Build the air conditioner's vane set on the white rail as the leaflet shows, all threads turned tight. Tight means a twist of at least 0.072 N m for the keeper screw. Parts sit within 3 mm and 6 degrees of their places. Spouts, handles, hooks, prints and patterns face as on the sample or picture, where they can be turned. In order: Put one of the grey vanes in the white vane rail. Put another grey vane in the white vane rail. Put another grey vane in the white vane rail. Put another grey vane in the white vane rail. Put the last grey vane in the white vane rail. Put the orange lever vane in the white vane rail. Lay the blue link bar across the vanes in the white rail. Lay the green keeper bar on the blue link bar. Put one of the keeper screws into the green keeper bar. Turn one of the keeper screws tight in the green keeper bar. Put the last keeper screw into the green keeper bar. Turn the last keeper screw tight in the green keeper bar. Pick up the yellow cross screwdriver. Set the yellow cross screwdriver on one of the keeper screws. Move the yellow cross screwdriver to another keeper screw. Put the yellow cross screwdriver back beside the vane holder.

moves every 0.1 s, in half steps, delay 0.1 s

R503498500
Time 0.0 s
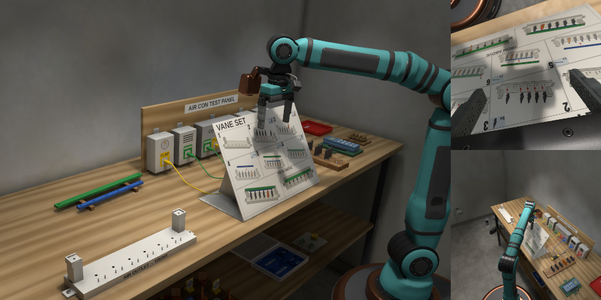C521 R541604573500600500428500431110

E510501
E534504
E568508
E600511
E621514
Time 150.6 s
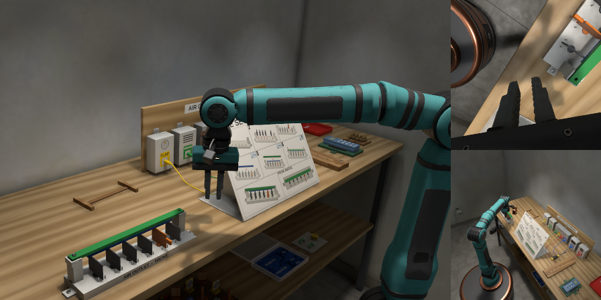C521 R500630496500600499401500488017

R630492601502434500500
R628494607503432499500
R625496610503432499500
R621496612501432498500
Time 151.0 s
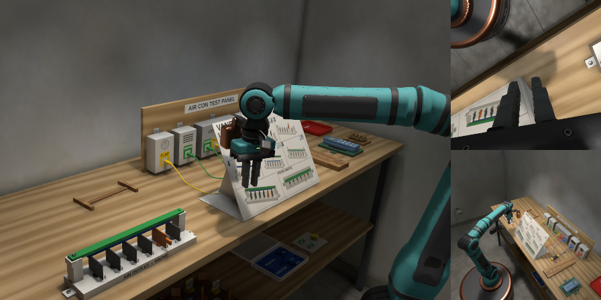C521 R524629515500600499415499448017

R613498608500436500500
R605498607501438501505
R599502605503440500500
R595502605504442499500
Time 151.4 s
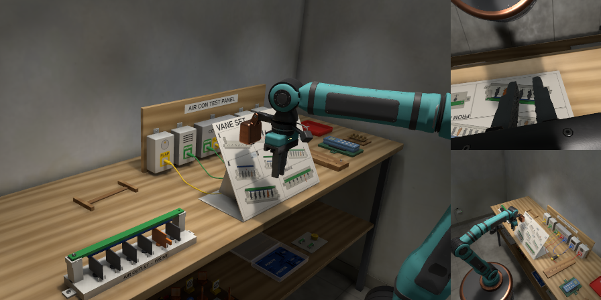C521 R545629534499600499443499418022

R590502608503444498500
R586502608502444499500
R585504610502444499500
R584506615502442500500
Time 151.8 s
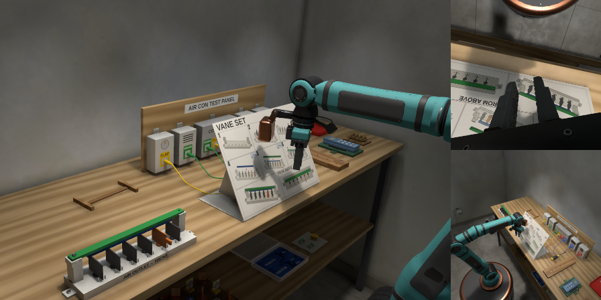C521 R561630553499600499476499403022

R586508622502442498500
R587508631502438498500
R588510637502436498500
R589510640502434498500
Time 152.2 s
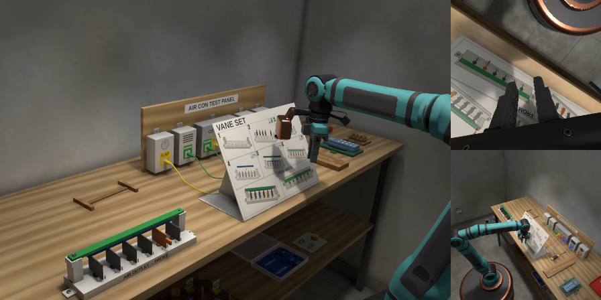C521 R577632574499600499513499401022

R590512642502434499500
R592512642503434499500
R592512643503434499500
R592512642503434499500
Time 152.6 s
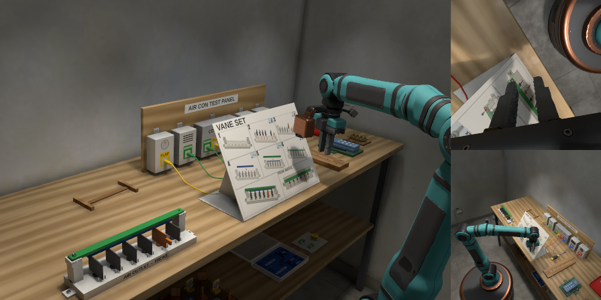C521 R593634599499600499552500414022

R590512643501434498500
R590516641501434499500
R589522640503436497500
R579538623503444498500
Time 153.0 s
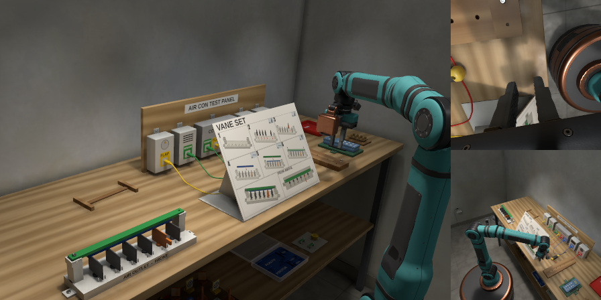C521 R609637624499600499582500443022

R563554600502454499500
R538558566501470497500
R520552537501484497500
R507532515
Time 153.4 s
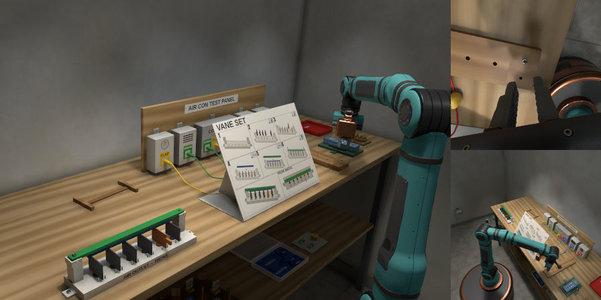C521 R621646643499600499595501470022

R502516506
hold
hold
hold
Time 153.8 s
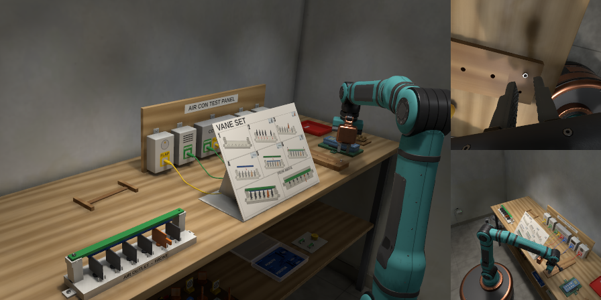C521 R622650645500600500596500473022

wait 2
R499496496
R498498494
hold
R499498496
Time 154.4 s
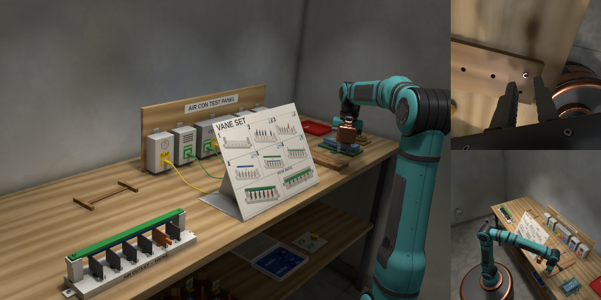C521 R622650645500600500596500472022

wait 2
R499508498
R499520498
R499534498
R499540498
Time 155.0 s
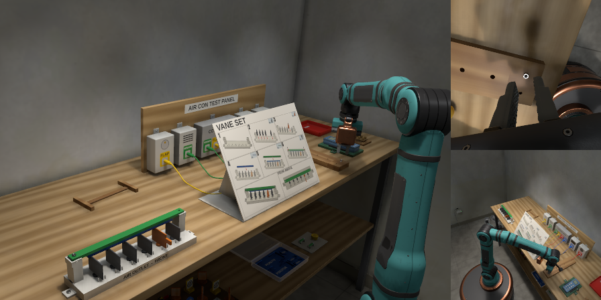C521 R621652645500600500596500472022

R499534498
R499524498
R501512496
hold
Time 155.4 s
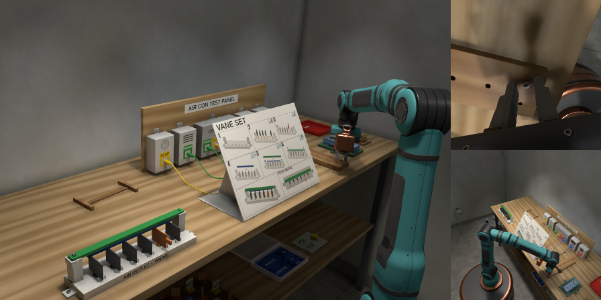C521 R621659645500600500596500472022

hold
R499496498500500500478
hold
hold
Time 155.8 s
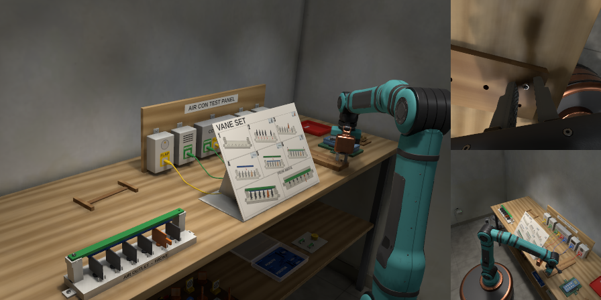C521 R621659644500600500596500472013

hold
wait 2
R499482498
R499464498
R498432494
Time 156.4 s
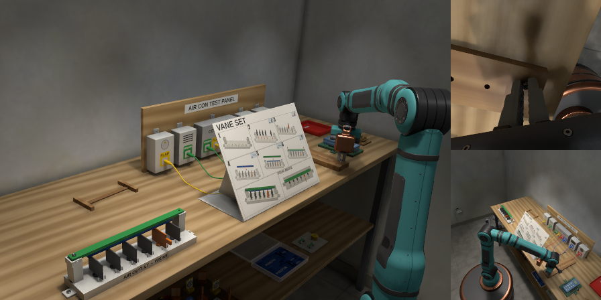C521 R621658645500600499596500472008

R494410487500496500500
R476402467500490500500
R455410444500484500500
R428434413500476500500
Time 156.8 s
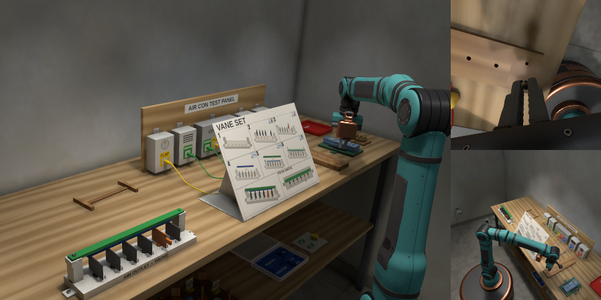C521 R619643642500600499597500476008

R411458389500468502500
R398474375500464502500
R398480373500464502500
R396480372500464500500
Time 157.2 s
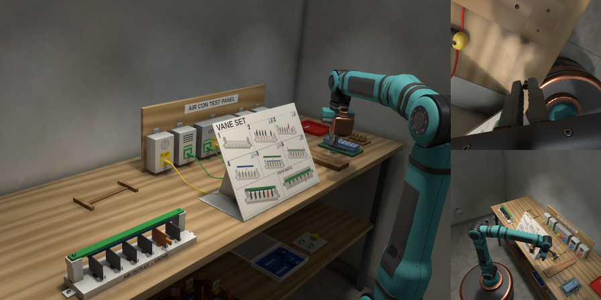C521 R603635622500600500600500495008

R397482372498464500500
R396482373498464502500
R397482372498464502500
R395482372500462502500
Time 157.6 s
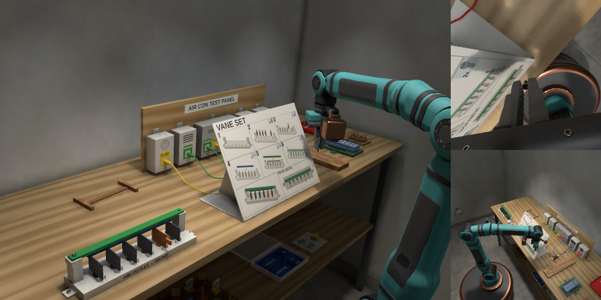C521 R584632600501600500599499517008

R395482373500462502500
R395482373499462502500
R396482375497464501500
R394484376497464501500
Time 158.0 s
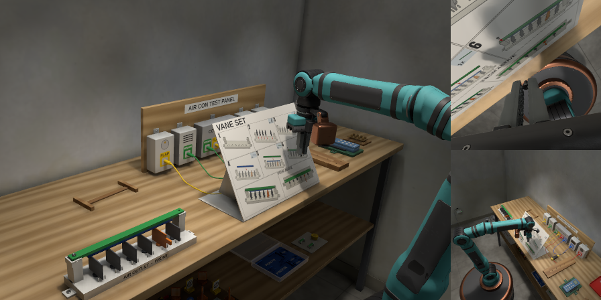C521 R565629577501600501592499539008

R392486377497462503500
R388486377498462504500
R386488379499462502500
R385490381499462502500
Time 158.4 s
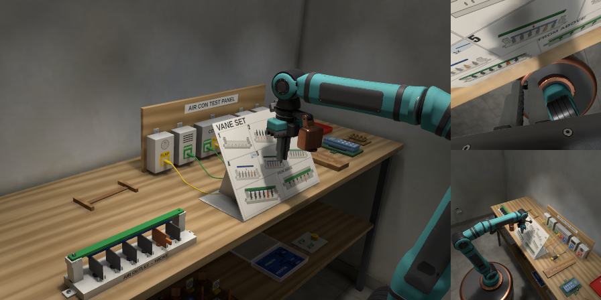C521 R546627555501600501581499559008

R383494383497462500500
R381496387496462502500
R375498390499464501500
R371502395499464501500
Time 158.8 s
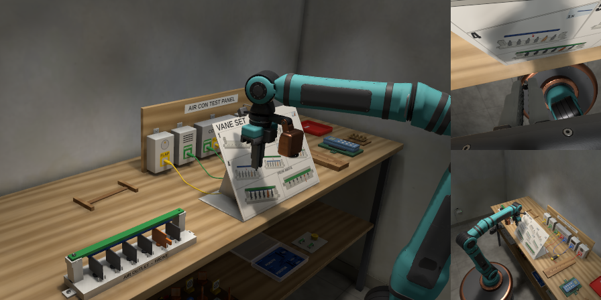C521 R525626535501600500564499576008

R368508398498464501500
R364514405497462502500
R362518412498464501500
R361520417498464501500
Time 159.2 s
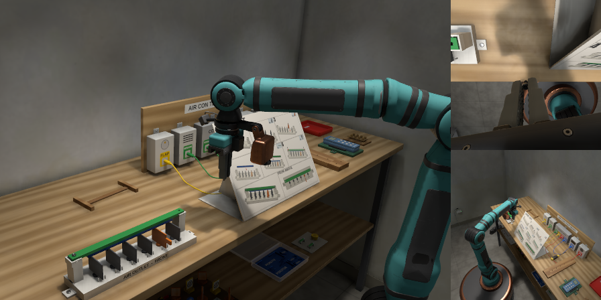C521 R501627517501600500545499589008

R368524423498466501500
R392536438499472503500
R423550455499480503500
R457554475
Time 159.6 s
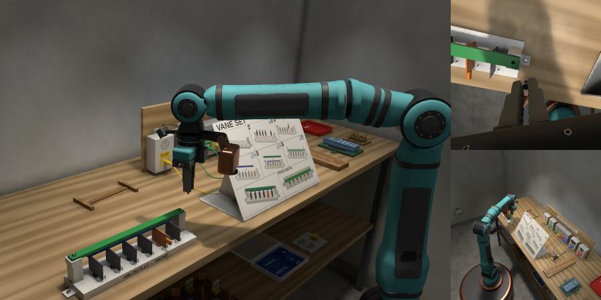C521 R479633505501600500527499596008

R480546489
R495528497
hold
hold
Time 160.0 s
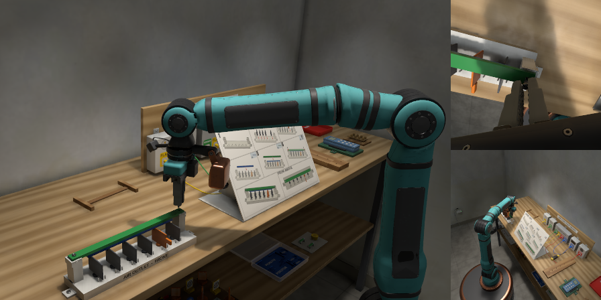C521 R475640502500600500525500597008

hold
hold
hold
R502498501
R505498503
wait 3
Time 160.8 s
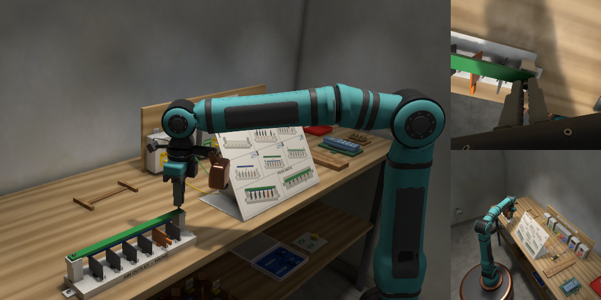C521 R475641503500600500525500597008

R504502501
R504506501
R504510501
R504510499
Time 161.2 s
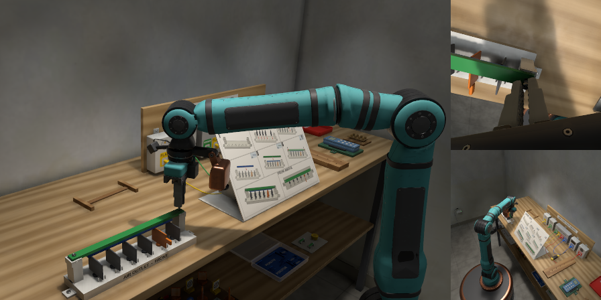C521 R476642503500600500525500597008

R502508500
R500508500
R500508500
R502508500
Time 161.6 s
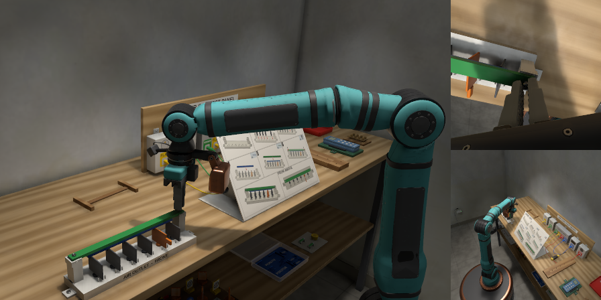C521 R475644503500600500525500597008

hold
hold
R504500499500522500500
R504500499500548500500
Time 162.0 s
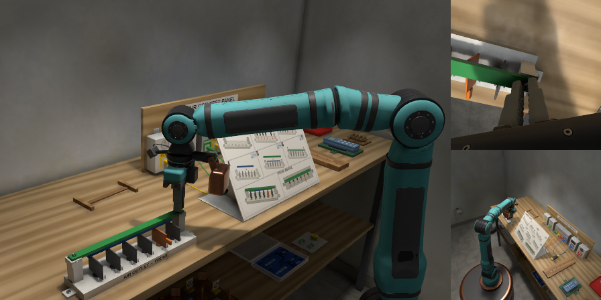C521 R475645503500600500525500597008

R504500499500584500500
R504500499500608500500
R503500501500624500500
R503500500500628500500
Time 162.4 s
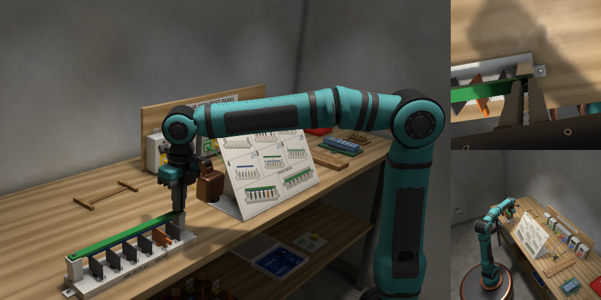C521 R475645503500600500571500571008

R503500500498628499500
R503500499500628500500
R502500499499630502500
R502500498500630502500
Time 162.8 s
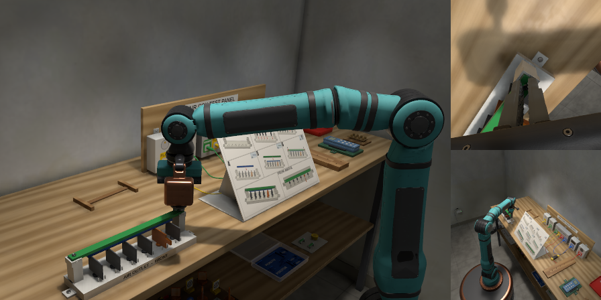C521 R475645503501600500600499499008

R502500500500630502500
R502500499500628500500
R502500499500628500500
R502498499501628502500
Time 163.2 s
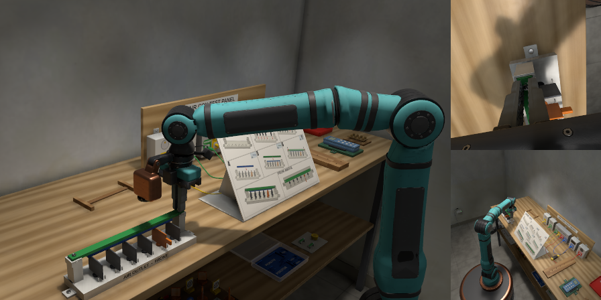C521 R475645503501600500568500427008

R503498500502630501500
R502498501501630503500
R502498501499630502500
R502498500500628500500
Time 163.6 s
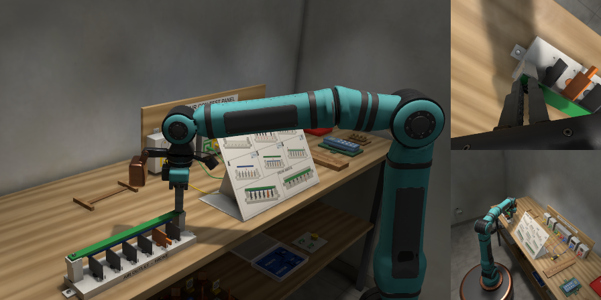C521 R475645503500600500494500400008

R502498500502628500500
R502498499502626499500
R503498501503626501500
R501498501500628500500
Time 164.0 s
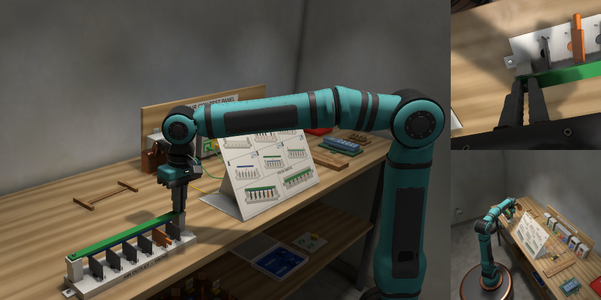C521 R475645503500600500424500435008

R502498501500628500500
R502498501500628500500
R502498500502628498500
R502496500502628498500
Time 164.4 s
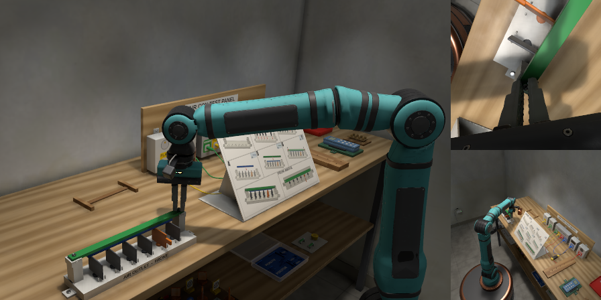C521 R475645503500600500400500509008

R502496502500628500500
R503494501500628500500
R503494501500626500500
R503492500500612500500
